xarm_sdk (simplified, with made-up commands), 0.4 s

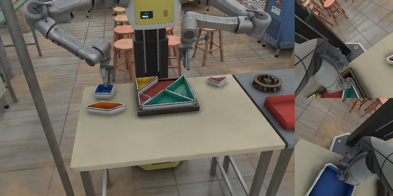R 320 -301 30, 30 -7 -95, -93 22 -31, 0, tips 17 39 134, 26 55 135, 7 55 135, -11 44 70. L 348 135 108, 21 -1 -98, 98 -6 21, 32, tips 15 -26 134, 26 -74 136, 7 -75 135, -11 -44 71. Base. Camera 1535 -212 746, -82 9 -56, 13 99 -4
right.set_servo_cartesian([320.2, -301.0, 29.9, -162.2, 0.1, -103.1])
right.set_gripper_position(0)
right.move_thumb(16.7, 39.3, 134.2)
right.move_index(25.8, 55.4, 135.1)
right.move_middle(6.8, 55.4, 135.0)
right.move_ring(-10.6, 43.6, 69.8)
left.set_servo_cartesian([347.8, 134.8, 107.6, 168.1, -0.1, 86.6])
left.set_gripper_position(263)
left.move_thumb(14.6, -26.5, 134.1)
left.move_index(25.9, -74.5, 135.7)
left.move_middle(6.6, -75.1, 135.4)
left.move_ring(-10.6, -43.9, 71.3)
base.move(0.0, 0.0, 0.0)

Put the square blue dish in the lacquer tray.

right.set_servo_cartesian([321.1, -297.8, 60.3, -162.3, 0.0, -103.6])
right.move_thumb(18.5, 61.5, 125.5)
right.move_index(22.9, 44.6, 130.5)
right.move_middle(6.0, 44.8, 129.4)
right.move_ring(-10.6, 43.6, 65.8)
left.set_servo_cartesian([361.5, 250.6, 95.6, 171.7, -0.2, 83.7])
left.set_gripper_position(264)
left.move_thumb(14.1, -25.9, 134.2)
left.move_index(25.8, -74.0, 135.3)
left.move_middle(6.6, -75.2, 135.7)
left.move_ring(-10.6, -43.9, 71.4)
